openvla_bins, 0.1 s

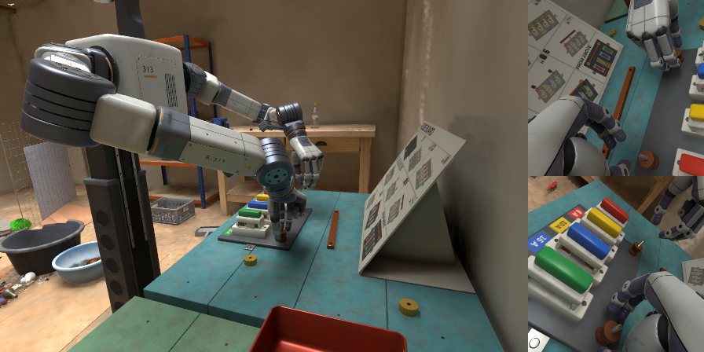R 42 130 691, 2 96 29, 36 -28 89, 39, tips 15 19 124, 24 73 126, 6 73 125, -10 40 60, -21 40 54. L 119 20 859, 4 97 25, -42 -21 88, 20, tips 15 -32 123, 24 -67 124, 6 -66 124, -10 -40 65, -22 -39 59. Base. Camera 1138, -5 -97 -25

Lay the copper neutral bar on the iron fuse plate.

124 119 123 128 131 129 101 128 128 128 128 128 128 128 128 128 128 128 128 128 128 130 134 131 118 127 111 124 59 128 136 130 128 126 129 128 125 129 128 128 129 128 128 129 128 128 128
